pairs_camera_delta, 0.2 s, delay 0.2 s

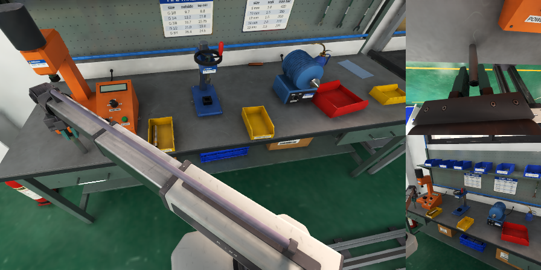R -542 -2 769, 9 77 63, 91 -32 27, 20. Base. Camera 700, 0 -65 -76

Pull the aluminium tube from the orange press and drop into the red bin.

position x=+0 y=-24 z=-28 grip=-20 | base forward=+0 left=+0 turn_left=+0.0
